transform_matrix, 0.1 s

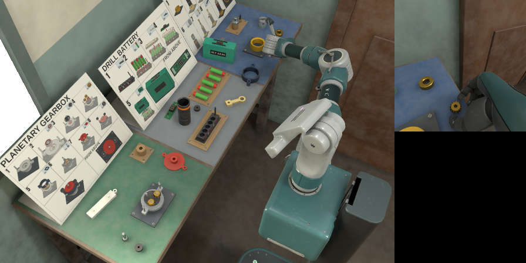R 378 -812 18, 40 -42 -81, -72 -69 0, 18, tips 15 23 125, 15 70 126, 7 43 74, -10 40 66, -21 39 60. Base. Camera 39 548 1265, 29 -51 -81, -88 -47 -2
matrix: 0.566 -0.719 0.403 0.378 -0.587 -0.695 -0.416 -0.812 0.580 -0.001 -0.815 0.018; gripper: 0.018; thumb: 0.015 0.023 0.125; index: 0.015 0.070 0.126; middle: 0.007 0.043 0.074; ring: -0.010 0.040 0.066; little: -0.021 0.039 0.060
base: 0.000 0.000 0.000

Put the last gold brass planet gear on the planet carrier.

matrix: 0.565 -0.720 0.403 0.380 -0.587 -0.694 -0.417 -0.814 0.580 -0.001 -0.815 0.013; gripper: 0.012; thumb: 0.015 0.028 0.125; index: 0.015 0.064 0.126; middle: 0.007 0.044 0.073; little: -0.021 0.040 0.060
